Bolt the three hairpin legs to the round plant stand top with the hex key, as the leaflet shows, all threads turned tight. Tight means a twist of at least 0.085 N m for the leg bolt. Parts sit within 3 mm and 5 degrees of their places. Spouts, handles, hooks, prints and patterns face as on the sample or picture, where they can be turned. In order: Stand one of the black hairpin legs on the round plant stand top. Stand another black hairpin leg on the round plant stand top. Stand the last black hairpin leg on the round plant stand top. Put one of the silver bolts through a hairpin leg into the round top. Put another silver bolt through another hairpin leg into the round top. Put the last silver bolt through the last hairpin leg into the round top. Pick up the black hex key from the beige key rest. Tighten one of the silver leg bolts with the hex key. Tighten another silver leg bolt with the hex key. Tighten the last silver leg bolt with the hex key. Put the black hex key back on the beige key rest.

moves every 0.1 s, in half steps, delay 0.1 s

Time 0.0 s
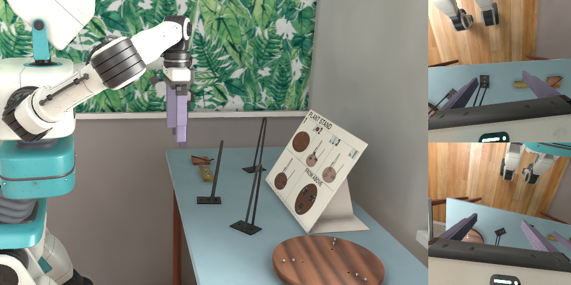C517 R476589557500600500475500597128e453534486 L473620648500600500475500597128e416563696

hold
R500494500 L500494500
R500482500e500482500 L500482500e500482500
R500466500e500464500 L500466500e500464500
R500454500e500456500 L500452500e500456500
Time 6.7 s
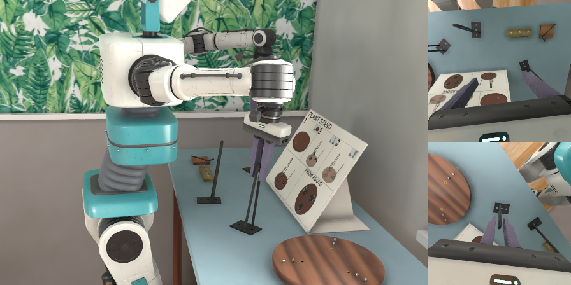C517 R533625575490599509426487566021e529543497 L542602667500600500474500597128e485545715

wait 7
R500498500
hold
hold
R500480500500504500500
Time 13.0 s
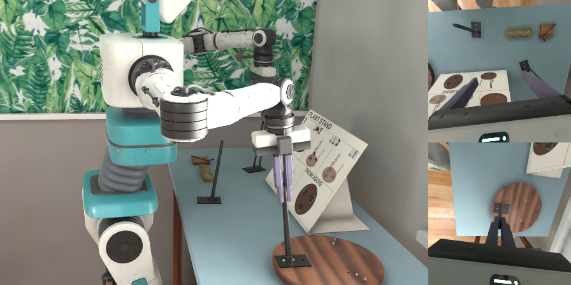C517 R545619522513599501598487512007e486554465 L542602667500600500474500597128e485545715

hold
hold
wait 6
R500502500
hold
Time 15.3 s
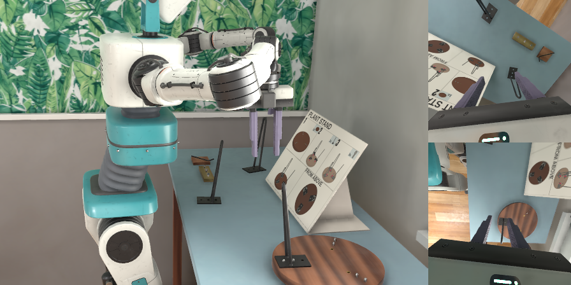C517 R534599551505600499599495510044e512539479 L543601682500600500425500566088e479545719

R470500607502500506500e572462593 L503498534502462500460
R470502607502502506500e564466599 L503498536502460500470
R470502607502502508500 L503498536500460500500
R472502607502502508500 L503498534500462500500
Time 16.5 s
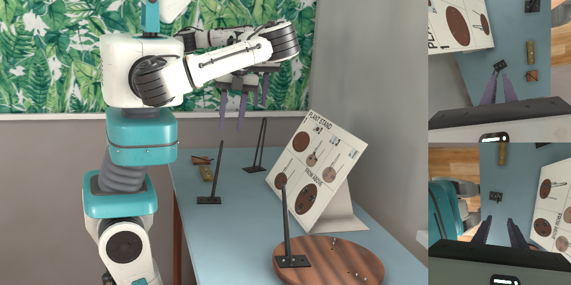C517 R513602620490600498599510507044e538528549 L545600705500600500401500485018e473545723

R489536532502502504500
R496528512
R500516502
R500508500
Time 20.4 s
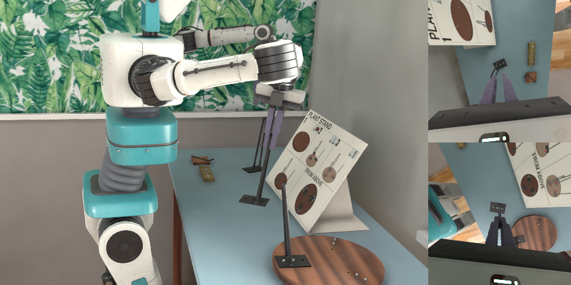C517 R542604578488599505592513464007e531534502 L545600706500600500402500479018e473544723

R560498409498516500500
R560498411498516500500e469508459
R560498411500514500500e471508465
R560496411500514498500e475510470
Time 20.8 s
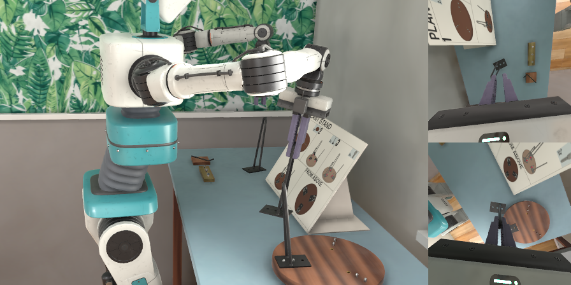C517 R556604558488599506587514453007e523538490 L545600706500600500402500479018e473544723

R560498411498516498500e482510478
R562500411498516500500e486508484
R560500411500516500500e492506490
R560502411500516498500e496504494
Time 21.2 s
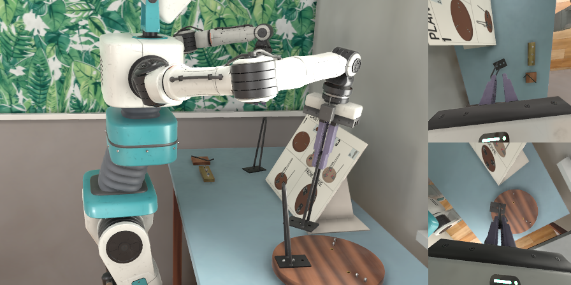C517 R569603538489599508581514443007e519540485 L545600706500600500402500479018e473545723

R560502411498516498500
R560504411498516500500
R560508413500518500500
R560518417500520498500
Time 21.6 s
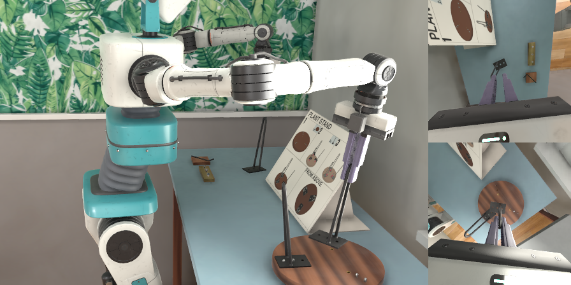C517 R583604518489599509574514434007e520541485 L545600706500600500402500479018e473544723

R554528423498522498500
R537534449498518498500
R520536478498512498500
R508526494498506498500
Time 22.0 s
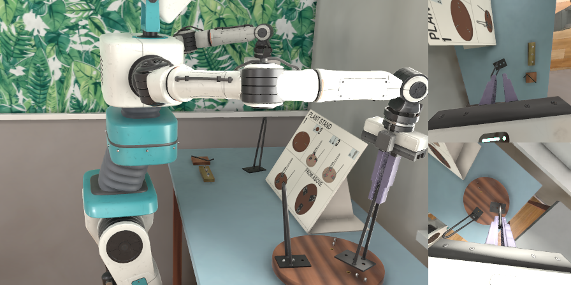C517 R593609503491599511564514424007e524544490 L545600706500600500402500479018e473544723

R502514500500502500500
hold
R500500504
R500500502
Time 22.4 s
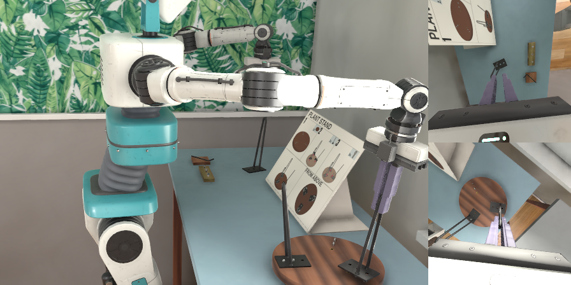C517 R595614501492599510561513422007e525545490 L545600706500600500402500479018e473544723

hold
hold
hold
R498504502500502500500
R498510502
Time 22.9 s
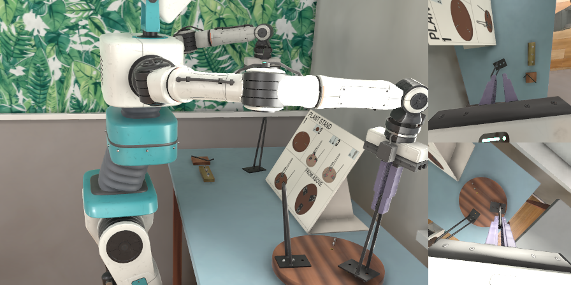C517 R595614501492599510561513421007e525545490 L545600706500600500402500479018e473544723

R498514500
R498514500
R500514500
R500510500
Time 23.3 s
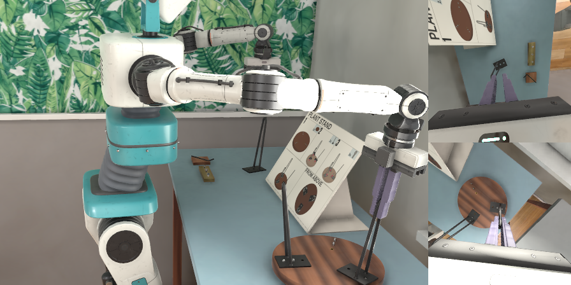C517 R594618501492599510560513421007e525546490 L545600706500600500402500479018e473544723

R500506500
hold
hold
R500502500500502500517
hold
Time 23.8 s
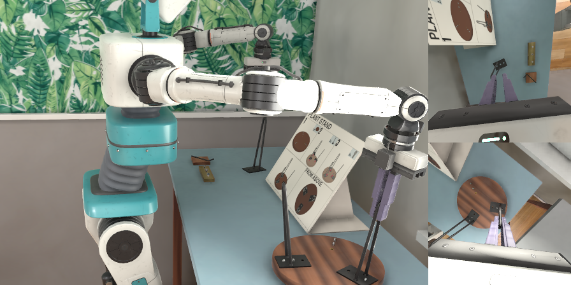C517 R594619501492599510560513421007e525547490 L545600706500600500402500479018e473544723

R500504500500500500500
hold
R500502500
hold
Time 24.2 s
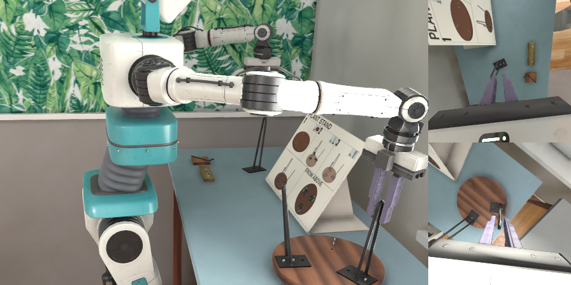C517 R594619501492599510560513421024e525547490 L545600706500600500402500479018e473544723

hold
hold
R502476498500500500520 L476500494500492500500
R504448496 L450500487500484500500
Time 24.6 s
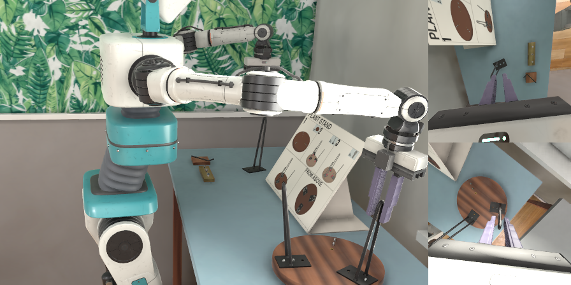C517 R594619501492599510560513421024e525547490 L545600706500600500402500478018e473544723

R504426496500496500500 L426500481500476500500
R506422502500492500500 L416500480500472500500
R506442524500488500500 L428502481500474500500
R505468550498482500500e512478522 L446502485500482502500e458498515
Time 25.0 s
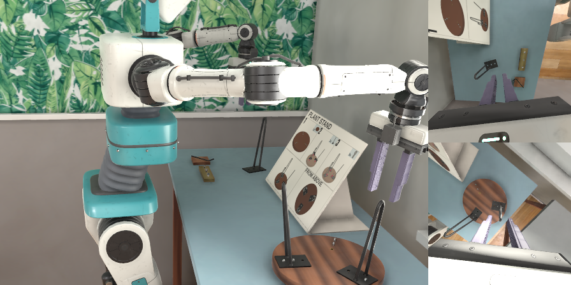C517 R595603501492599511563513423044e526542492 L529600702501600501408501461018e461546729

R505492574498476500500e514484524 L470500491498490502500
R504506588500474500500
R502512594502474502500
R502514592500474502500
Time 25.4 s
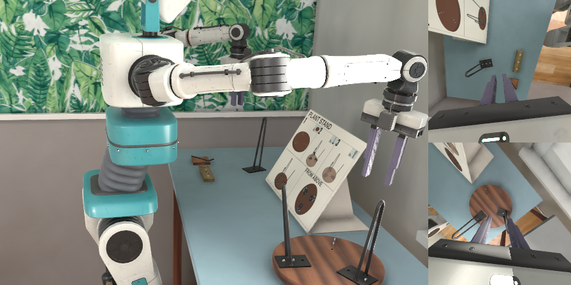C517 R596602518490599508575513436044e529539497 L523600700500600500411500455018e455545730

R502512576500480500500
R501508556502486500500
R501504528502492500500 L500500500
hold
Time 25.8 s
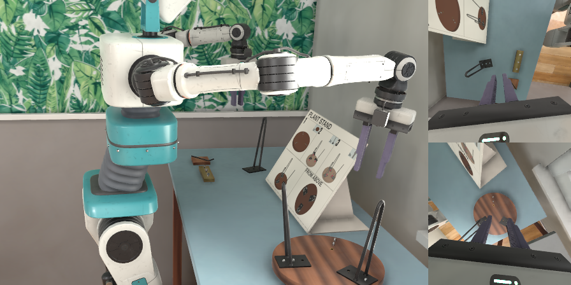C517 R596604533488599507584514447044e533540504 L523600700500600500411500455018e456545730

R500500500
hold
B499500501
B492500507
B480500520
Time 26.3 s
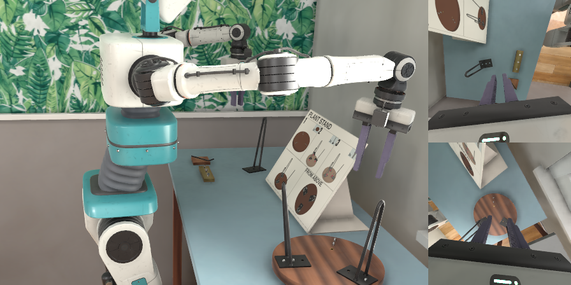C517 R596604534488599507584514447044e533540504 L523600700500600500411500455018e455545730

R498496502 L494498500 B466499534
L492498502 B454498545
B445497553
R498500500 B441497557
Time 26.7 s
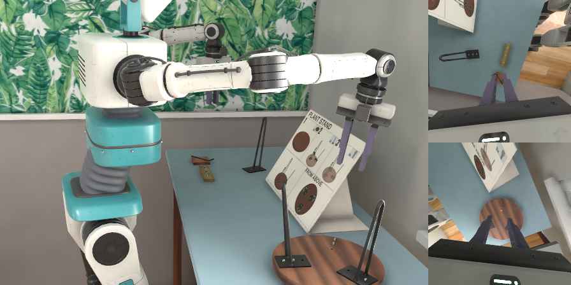C517 R589604545488599506588514455044e528540510 L500600704500600500415500447018e430545727

B441497558
B445497555
B452498548
B462499538
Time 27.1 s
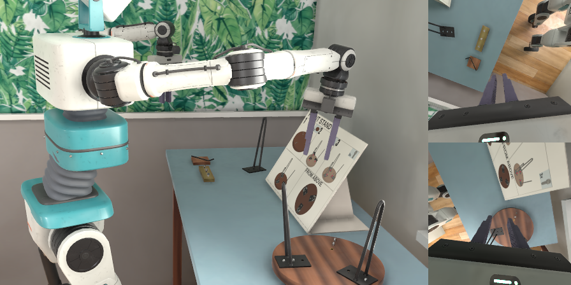C517 R568604565487599503595513473044e518540518 L451600704500600500427500431018e382545715

B475499525
R504502500 B489499512
R506504498 L506502500 B501500507
R504504498 L506502500 B510500515
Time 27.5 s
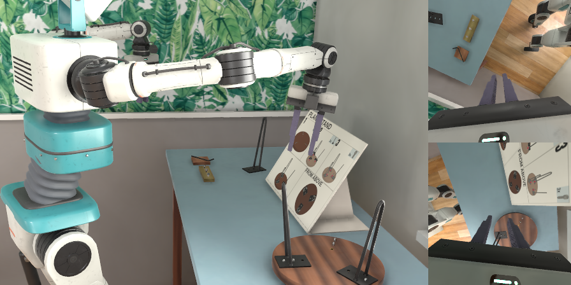C517 R561604571487599503597513480044e512540521 L434600702501600500432500427018e361546706

B516500528
R498500506 L498502504 B522501542
B527502552
R500500504 L498502502 B532502561
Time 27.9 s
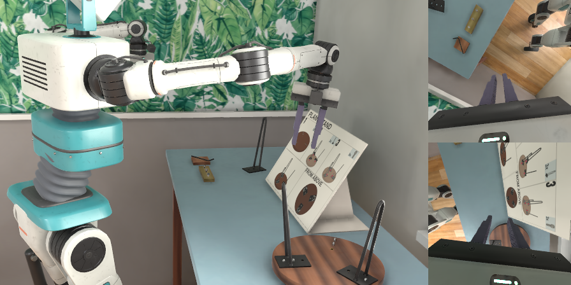C517 R566604588487599502598514487044e521540535 L430600708500600500438500422018e356545708

B535502568
R500500502 B537503572
B538503574
L498500502 B539503574
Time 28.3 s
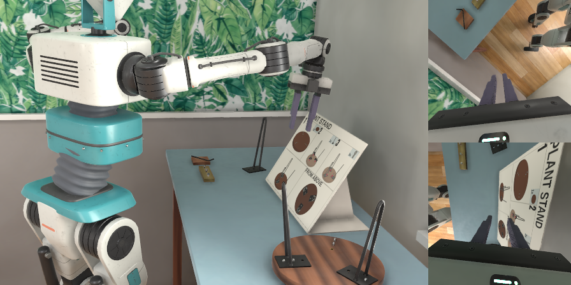C517 R571604640486599498599514510044e538540572 L410600725500600500458500409018e340546708

B537502571
B534502565
B530502557
L500498498 B525501548
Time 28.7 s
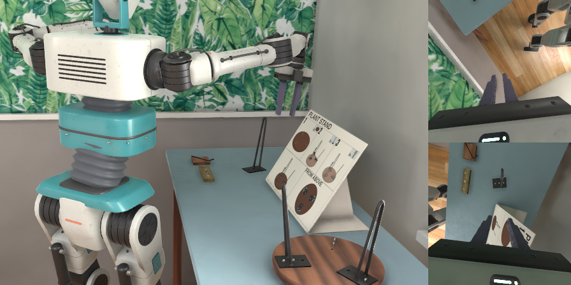C517 R566604682487599496595514528044e547540615 L392600736500600500475500403018e325546704

B519501538
R502500496 L502498498 B513500525
R502498496 B506500512
R504498496 L504500500
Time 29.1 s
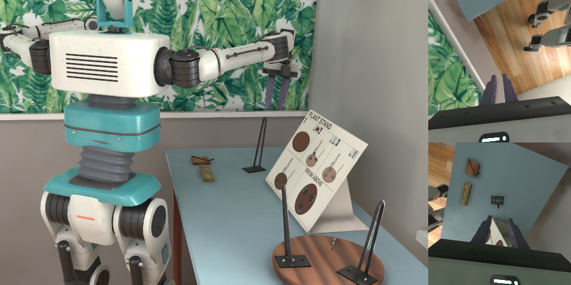C517 R559604708488599494591514540044e548540639 L379600740500600500488500401018e317545701

hold
hold
hold
R484510516500494500500
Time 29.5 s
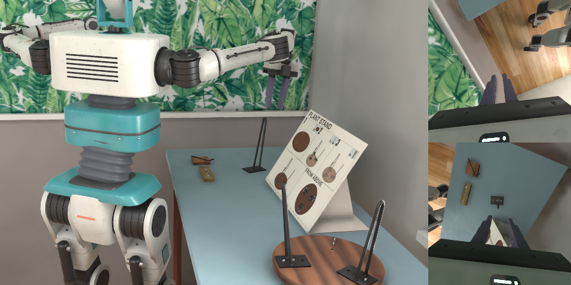C517 R559604708488599494591513540044e548540639 L380600740500600500488500401018e317545701

R471518529500490500500
R471522527500490500500
R480524516500492500500
R490520506
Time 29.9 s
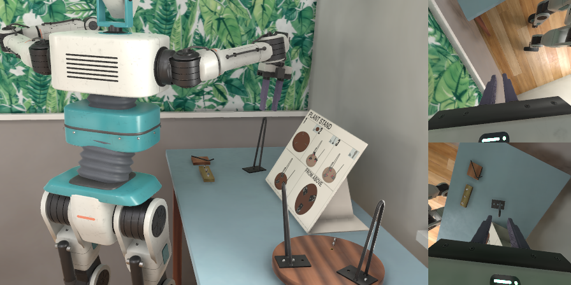C517 R554608713488599493588514546044e546541643 L379600740500600500488500401018e317545701

R496512502
R500506500
hold
hold
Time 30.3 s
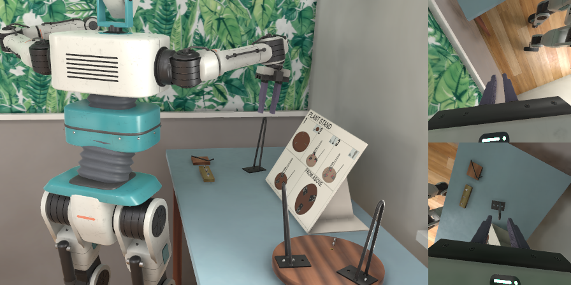C517 R553610713488599494587513547044e545542644 L379600740500600500488500401018e317545701

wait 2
R494536498
R490568498500498500476
R492568498
R494548500
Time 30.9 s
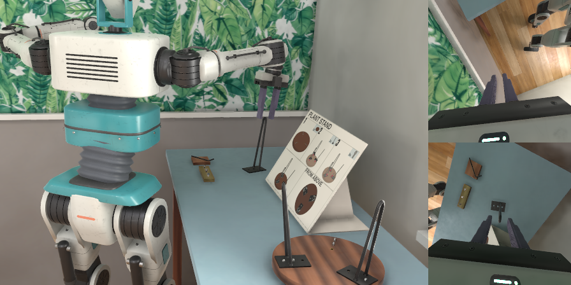C517 R552618713488599493587514547044e546546644 L379600740500600500488500401018e317545701

R496526500
hold
hold
R500500500502500500479
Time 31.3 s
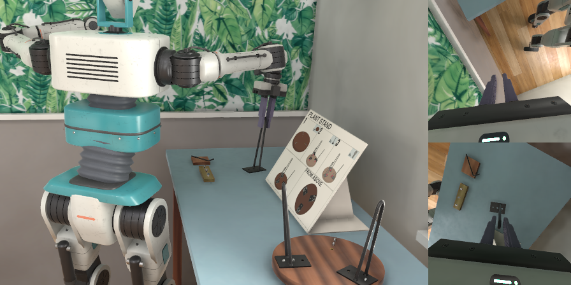C517 R551624713488599493587514547020e546548644 L379600740500600500488500401018e317545701

hold
R500500500500500500500
hold
hold
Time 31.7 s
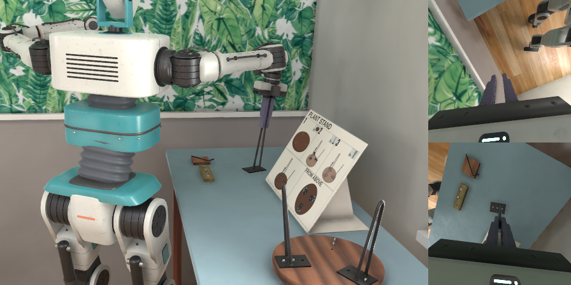C517 R551624713488599494587513548007e546548643 L379600740500600500488500401018e317545701

hold
R502472498500498500500
R502442492500494500500
R501428468500488500500
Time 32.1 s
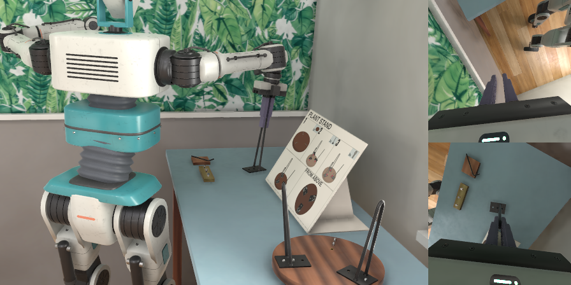C517 R551622713489599493587513548007e546548643 L380600740500600500488500401018e317546701

R503430440500482500500
R506440418500478502500
R508452406500478502500
R508460400498478502500e526488407
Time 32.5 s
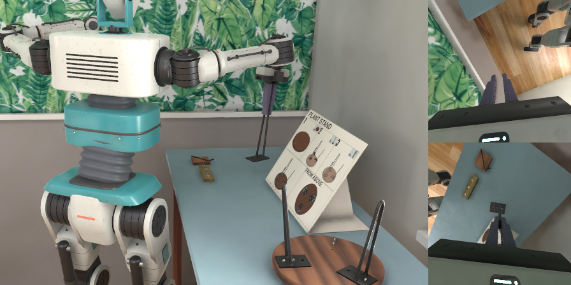C517 R552608701490599493580512559007e552542631 L380600740500600500488500401018e317545701

R506462398498478502500
R506462398498478502500
R506464402498478500500
R506470418498482500500
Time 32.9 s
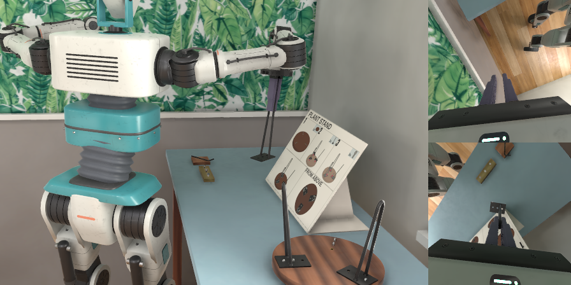C517 R553600682491599491571512570007e557541610 L379600740500600500488500401018e317545701

R505476438498488502500
R501488466498492502500
R500496490
hold
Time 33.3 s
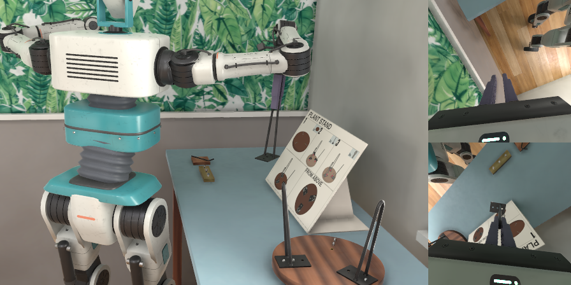C517 R555595665492599490561513578007e558544599 L380600740500600500488500401018e317545701

hold
B500500499
B499500492
B498500480
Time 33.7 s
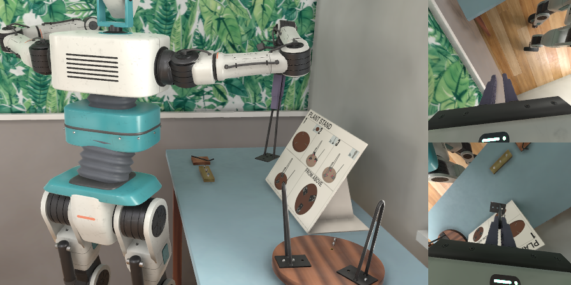C517 R555595665492599490561513578007e557544599 L380600740500600500488500401018e317545701

L502500500 B496500467
R502500496 B495500454
B494500443
R500498498500502500500 L502498500 B493501435
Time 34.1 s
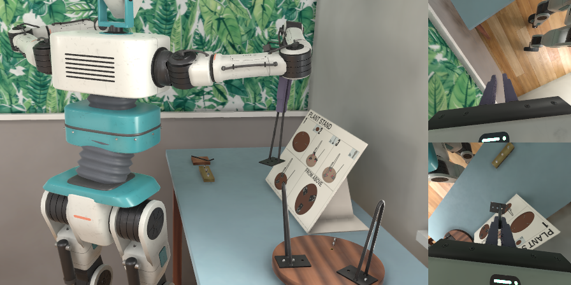C517 R559595651491599490568513572007e555544584 L392600742500600500478500402018e325545709

B493501430
B493500428
R500498498 B493500429
B493501432
